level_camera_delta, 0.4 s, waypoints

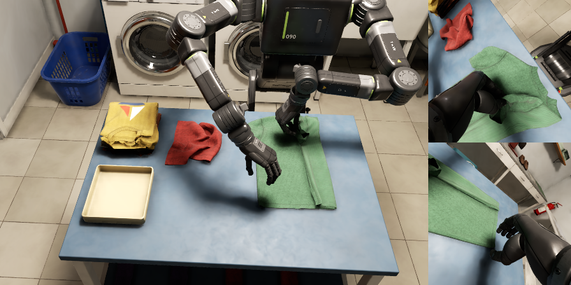R 155 935 754, -1 99 -14, 96 -3 -29, 43, tips 15 18 124, 21 76 126, 4 76 125, -12 77 122, -28 78 109. L 298 986 1011, 47 88 2, 88 -47 3, 0, tips 16 -38 125, 22 -50 126, 3 -46 125, -12 -47 122, -28 -49 109. Base. Camera 1034, 1 73 69, 100 -2 0

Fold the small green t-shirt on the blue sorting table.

R500500500500500500499t500500500i500500500m500500500r500500500l500500500 L498499501t506453471i496528485m503512492l500500500 B500500500
